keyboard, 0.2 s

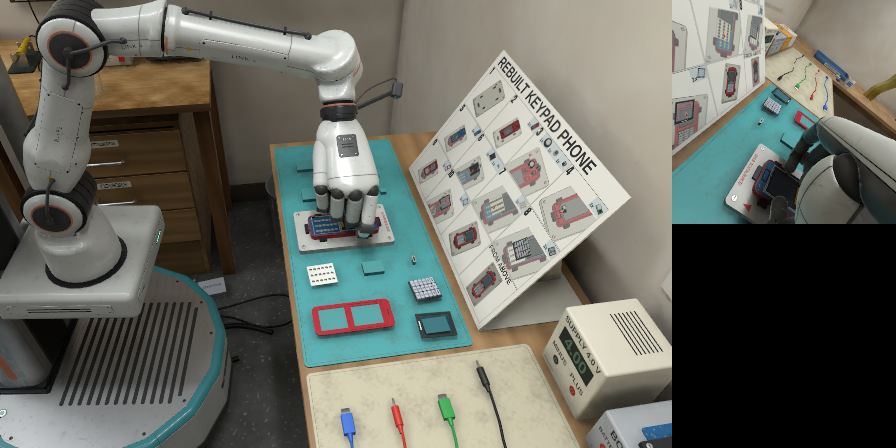R 52 687 722, 0 100 -1, 17 -1 -99, 22, tips 24 36 155, 24 96 156, 9 63 94, -14 59 84, -30 58 76. Base. Camera 704, 2 69 72, 100 -2 0

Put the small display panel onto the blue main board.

> x1 index 0 1 0 middle 0 -1 3 ring 0 -1 3 little 0 -1 1
